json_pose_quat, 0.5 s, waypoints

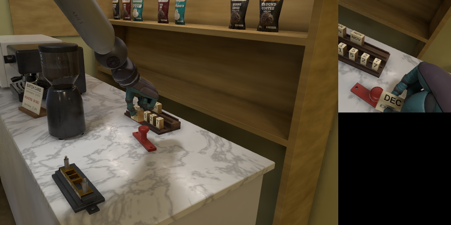R 625 178 128, 1 31 -95, 100 -1 0, 7, tips 15 31 124, 15 62 125, 7 44 67, -9 41 60, -21 41 54. Base. Camera 219 -508 414, 57 75 -34, 80 -60 2
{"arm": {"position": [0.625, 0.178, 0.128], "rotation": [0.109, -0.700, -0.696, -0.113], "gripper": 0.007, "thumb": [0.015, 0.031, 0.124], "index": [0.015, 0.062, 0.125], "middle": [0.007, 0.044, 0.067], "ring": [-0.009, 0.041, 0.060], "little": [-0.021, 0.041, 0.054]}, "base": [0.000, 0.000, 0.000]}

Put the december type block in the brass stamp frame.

{"arm": {"position": [0.436, 0.077, 0.128], "rotation": [0.110, -0.697, -0.700, -0.111], "gripper": 0.000, "thumb": [0.015, 0.038, 0.123], "index": [0.016, 0.057, 0.124], "ring": [-0.010, 0.041, 0.059], "little": [-0.021, 0.041, 0.053]}}
